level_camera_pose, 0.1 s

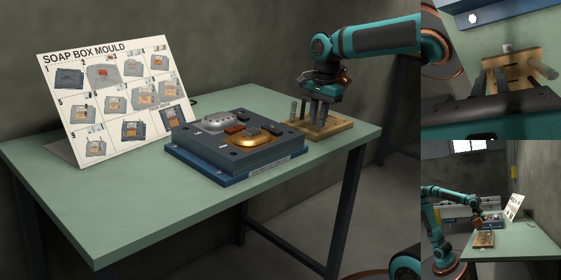R 334 453 1130, -1 100 0, -65 0 76, 21. Camera 1332, 1 42 91, 100 -3 0
R583613532499600500435500576021

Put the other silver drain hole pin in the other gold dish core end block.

R583614532500600500435500576021
